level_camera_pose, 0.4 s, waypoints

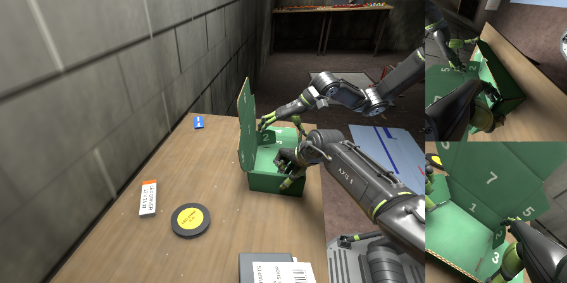R 228 489 736, -5 100 -1, -97 -5 22, 96, tips 15 -34 108, 21 123 113, 5 132 108, -13 120 113, -28 116 94. L 177 513 522, -43 90 -4, -20 -13 -97, 36, tips 15 -24 124, 24 -75 125, 7 -73 125, -10 -41 62, -22 -39 56. Base. Camera 1356, -4 56 83, 100 6 0
R557622434495600499403495522096t500500500i500500500m500500500r500500500l500500500 L544628380457590496480487403036t500500500i500500500m500500500r500500500l500500500 B500500500

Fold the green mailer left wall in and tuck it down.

R557624434497600499402497522096t500501501i500499500m499493504l500501499 L544630379465590524469513406018t500495499i500505500m500503499r500500501l500500499
